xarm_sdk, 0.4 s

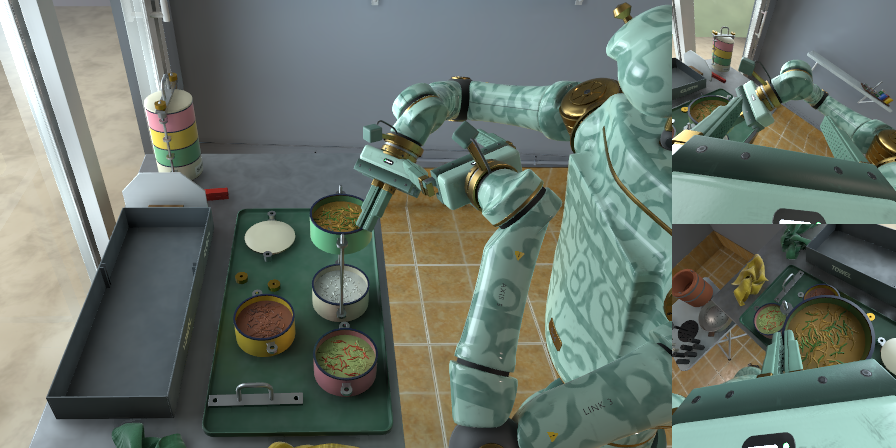R 475 -123 235, 44 55 -71, 78 -63 -1, 4. L 363 -92 394, 26 -94 -24, -92 -32 24, 110. Base. Camera 545 688 906, -2 -77 -64, -100 2 0
right.set_servo_cartesian([474.6, -122.9, 235.0, -179.3, -44.6, 50.6])
right.set_gripper_position(30)
left.set_servo_cartesian([362.7, -92.0, 394.5, 134.7, -70.4, -27.4])
left.set_gripper_position(850)
base.move(0.0, 0.0, 0.0)

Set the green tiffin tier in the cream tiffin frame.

right.set_servo_cartesian([474.2, -122.9, 177.3, -179.5, -44.5, 50.7])
right.set_gripper_position(3)
left.set_servo_cartesian([362.3, -92.2, 394.5, 134.8, -70.4, -27.5])
base.move(0.0, 0.1, 0.0)
